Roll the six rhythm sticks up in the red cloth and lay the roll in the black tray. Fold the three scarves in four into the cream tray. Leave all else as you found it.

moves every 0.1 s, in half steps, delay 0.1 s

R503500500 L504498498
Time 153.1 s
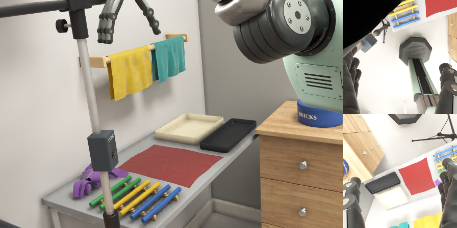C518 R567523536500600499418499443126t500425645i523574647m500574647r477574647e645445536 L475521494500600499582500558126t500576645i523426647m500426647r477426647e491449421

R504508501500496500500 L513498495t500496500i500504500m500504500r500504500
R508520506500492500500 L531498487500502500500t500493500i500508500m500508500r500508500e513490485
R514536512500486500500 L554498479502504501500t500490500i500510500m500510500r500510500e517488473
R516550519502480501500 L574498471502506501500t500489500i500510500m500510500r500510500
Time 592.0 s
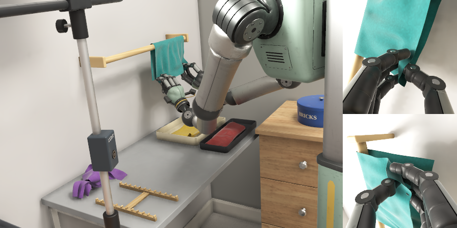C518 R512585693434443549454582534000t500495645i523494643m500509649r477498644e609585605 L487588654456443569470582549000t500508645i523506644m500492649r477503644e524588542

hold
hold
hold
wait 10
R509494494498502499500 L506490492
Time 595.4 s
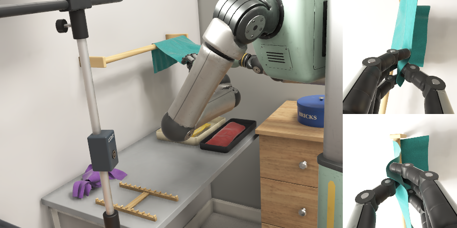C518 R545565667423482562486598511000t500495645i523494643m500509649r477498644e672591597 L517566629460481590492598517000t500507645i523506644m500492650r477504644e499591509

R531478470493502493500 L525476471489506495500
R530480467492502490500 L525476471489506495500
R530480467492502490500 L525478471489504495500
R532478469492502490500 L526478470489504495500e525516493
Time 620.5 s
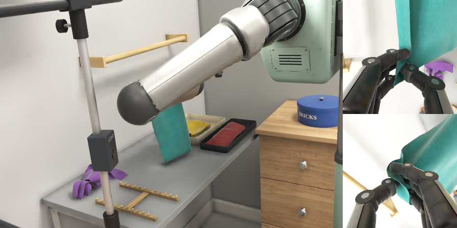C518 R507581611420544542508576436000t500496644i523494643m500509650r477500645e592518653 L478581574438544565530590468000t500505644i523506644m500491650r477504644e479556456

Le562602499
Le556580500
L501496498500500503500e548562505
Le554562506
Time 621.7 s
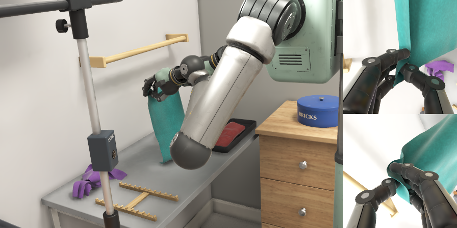C518 R507581611420544542508576436000t500496644i523494643m500509650r477500645e592518653 L478581574438544566530590468000t500505644i523506644m500491650r477504644e506588458

R504486498e506494502 L502486497e506492502
R504472498e503474502 L504470498e508476503
R504456498e508470503 L504454498e501460506
R504448498e520486507 L504446498e493456510
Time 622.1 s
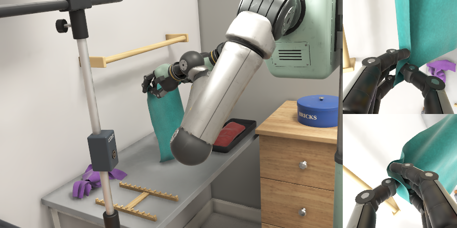C518 R507576611420544542508576436000t500496644i523494643m500509650r477501645e592514653 L478576574438543566530590468000t500505644i523506644m500491650r477504644e506585458

R503450500e518486505 L504450498e494458508
R503458500e506470502 L503458500e500460503
R503458500e503464500 L501458498e502460501
R502460497e500460500 L502458497e502460501
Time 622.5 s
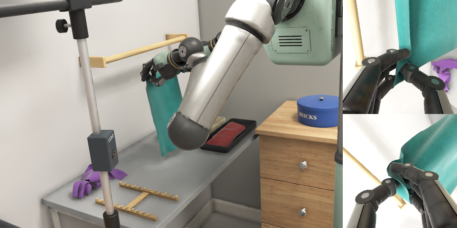C518 R507565611420544542508576436000t500496644i523494643m500509650r477501645e594506654 L478565574438543566530590468000t500505644i523506644m500491650r477504644e505574459

R502464497e500462500 L504460498e502462501
R504466498e491450496 L504466498e507462497
R504480498e485454494 L504480498e509474494
Re492482497
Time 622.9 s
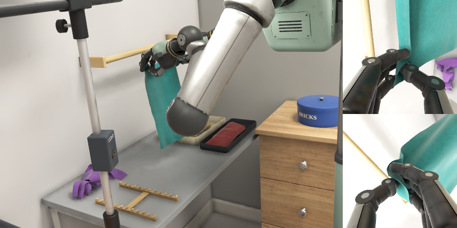C518 R507558611420544542508576436000t500496644i523494643m500509650r477501645e593498654 L478558574438544566530590468000t500505644i523506644m500491650r477504644e506567459

hold
hold
L503496500
hold
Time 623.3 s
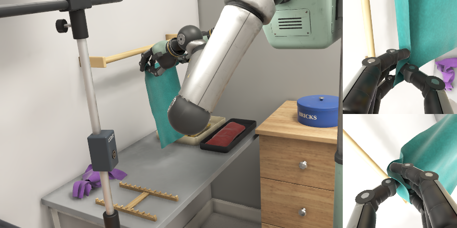C518 R507558611420544542508576436000t500496644i523494643m500509650r477501645e592495653 L478558574438543566530590468000t500505644i523506644m500491650r477504644e507566458

hold
hold
hold
hold
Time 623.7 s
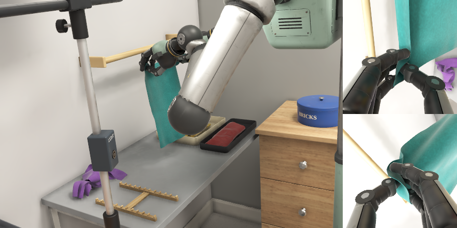C518 R507558611420544542508576436000t500496644i523494643m500509650r477501645e592495653 L478558574438543566530590468000t500505644i523506644m500491650r477504644e507566458

hold
hold
hold
hold
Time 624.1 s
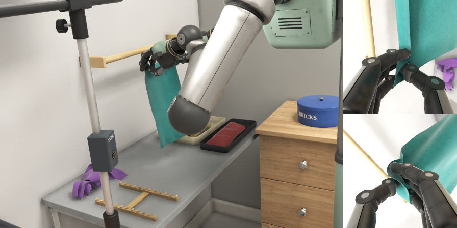C518 R507558611420544542508576436000t500496644i523494643m500509650r477501645e592495653 L478558574438543566530590468000t500505644i523506644m500491650r477504644e507566458

R503500492
R495502477497496498500 L501500498
R490500473495494497500 L498500499
R499500504499498494500 L500500500
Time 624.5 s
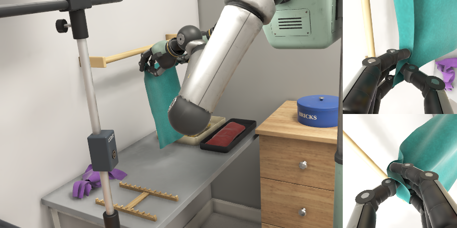C518 R505559608420546540511575435000t500496644i523494643m500509650r477499645e593500653 L477559574438544566530590468000t500505644i523506644m500491650r477504644e507566458

R500496517502500494500 L502500501
R497496505501498496500 L500500500
R492496497500496497500 L498500499
R498500510499500494500 L497502498
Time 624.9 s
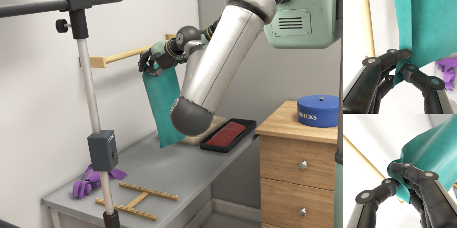C518 R504558609422550538516574435000t500496644i523494643m500509650r477499644e609536647 L477559574438544566530590468000t500505644i523506644m500491650r477504644e508566456

R500504514500502493500 L496502499
R497500508501500496500 L497500500
R495498507501498496500 L500500500
R496502509499498492500 L497502500
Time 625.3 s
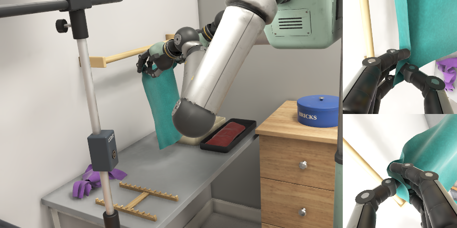C518 R503559611424554537520573435000t500496644i523494643m500509650r477500645e614551638 L475559574438544566530590468000t500505644i523506644m500491650r477504644e509567456

R490504510496496485500 L490504500502500501500
R486506510495494479500e459578385 L486508500
R481506509496494478500e441536427 L484508498
R479504509497494476500e439514452 L483508503
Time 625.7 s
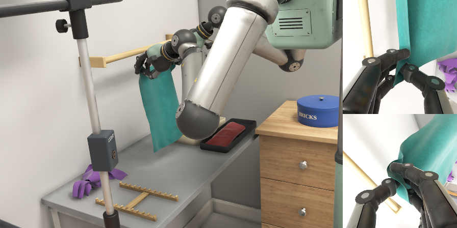C518 R501561612430564532532568434000t500496644i523494643m500509650r477501645e612571614 L473561575438543566530590469000t500505644i523506644m500491650r477504644e511568454

R480504511496492475500e438506459 L484508506
R481504509495492477500e438500463 L487508505500500503500
R481504506495492477500e442498464 L486508502
R481502506495492477500e441494466 L487508501
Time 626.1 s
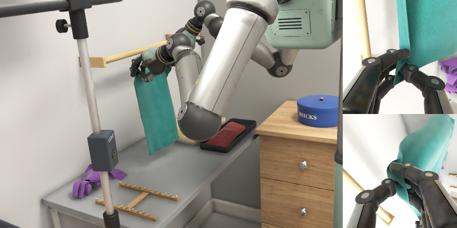C518 R496563614442577526548558434000t500496644i523494643m500510650r477501645e599573604 L469563576438542566529591469000t500505644i523506644m500491650r477504644e512569454

R481504506495492477500e443490470 L487508501
R479506505496492478500e442486474 L486508502
R479506505496492475500e443482477 L485506504502500501500
R480504508495492477500e443478480 L485506504
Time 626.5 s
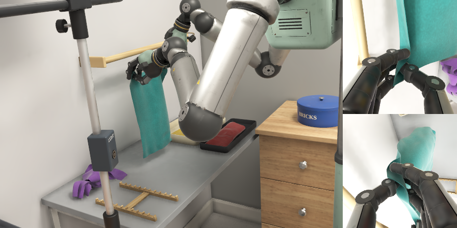C518 R491565615455587520561546435000t500496644i523494643m500510650r477500645e586571597 L465565576438542566529591469000t500505644i523506644m500491650r477504644e513569454

R480504508495492477500e444474482 L485506504
R482506505496492478500e452474485 L486506502
R486504502497494483500e461478490 L490504503
R493500503498496489500e475484494 L496502502502500501500
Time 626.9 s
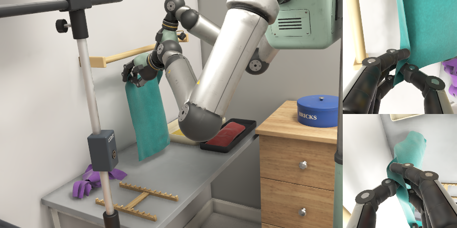C518 R487566617471595514571531437000t500496644i523494643m500510650r477500645e575566594 L461567577438541566528591470000t500505644i523506644m500491650r477504644e513569454

R499498502
hold
hold
hold
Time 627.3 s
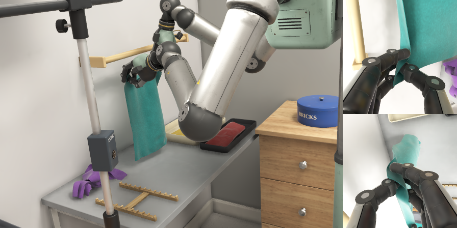C518 R486567617474596513573529438000t500496644i523494643m500510650r477499645e572564593 L461567577437541567528591471000t500505644i523506644m500491650r477504644e513569454

hold
hold
hold
R503500502
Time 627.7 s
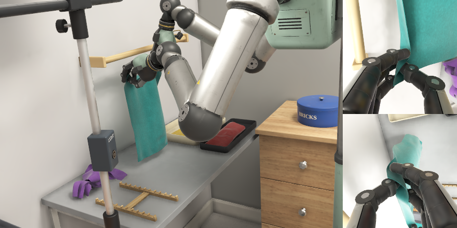C518 R486567617474596513573529438000t500496644i523494643m500510650r477499645e572564593 L461567577437541566528591471000t500505644i523506644m500491650r477504644e513569454

hold
hold
hold
hold
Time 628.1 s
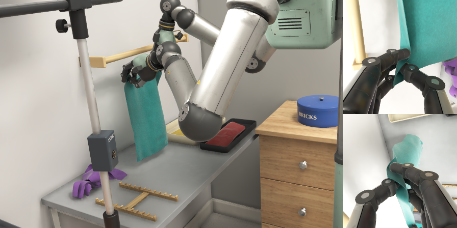C518 R486567618474596513573529438000t500496644i523494643m500510650r477499645e572564593 L461567577437541566528591471000t500505644i523506644m500491650r477504644e513569454

hold
hold
hold
hold
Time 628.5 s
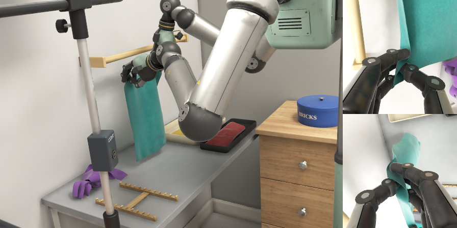C518 R486567617474596513573529438000t500496644i523494643m500510650r477499645e572564593 L461567577437541566528591471000t500505644i523506644m500491650r477504644e513569454

hold
hold
hold
hold
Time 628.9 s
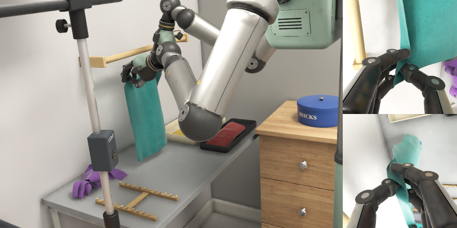C518 R486567617474596513573529438000t500496644i523494643m500510650r477499645e572564593 L461567577437541566528591471000t500505644i523506644m500491650r477504644e513569454

hold
hold
hold
hold
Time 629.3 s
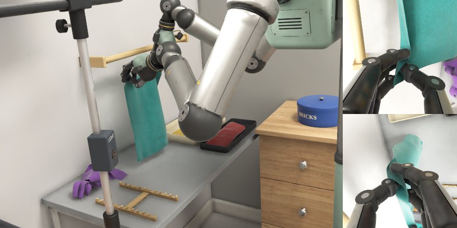C518 R486567617474596513573529438000t500496644i523494643m500510650r477499645e572564593 L461567577437541566528591471000t500505644i523506644m500491650r477504644e513569454

hold
hold
hold
hold
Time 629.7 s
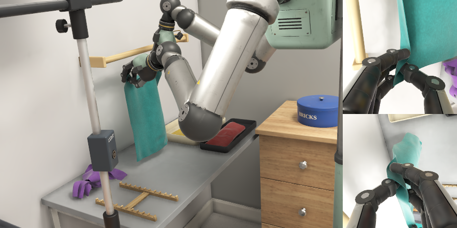C518 R486567617474596513573529438000t500496644i523494643m500510650r477499645e572564593 L461567577437541566528591471000t500505644i523506644m500491650r477504644e513569454

hold
hold
hold
hold
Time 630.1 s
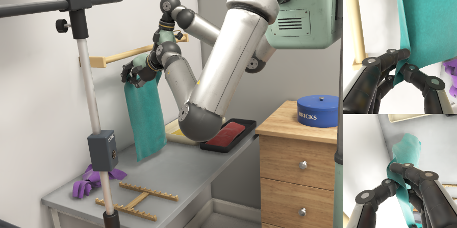C518 R486567617474596513573529438000t500496644i523494643m500510650r477499645e572564593 L461567577437541566528591471000t500505644i523506644m500491650r477504644e513569454

hold
hold
hold
hold
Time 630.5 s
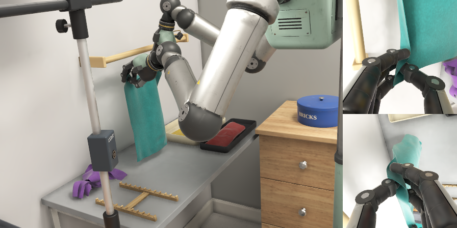C518 R486567617474596513573529438000t500496644i523494643m500510650r477499645e572564593 L461567577437541566528591471000t500505644i523506644m500491650r477504644e513569454

hold
R505506496498500499500 L504506498498500499500
R507514493498502499500 L506514492495500497500
R509524487500504497500e507510483 L509522487492500494500
R512530484498504496500e510512483 L512528484491498491500
R515528482 L517528483491500491500
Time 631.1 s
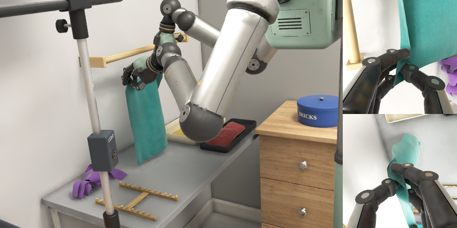C518 R487571615476596513572527436000t500496644i523494643m500510650r477499645e574566590 L462571576439546565531589467000t500505644i523506644m500491650r477504644e514569452

R521526481500502500500 L523526482491500491500
R527522480 L527520480492500494500
R532518479 L529518479493500495500
R533514477500500503500 L531514477493500495500
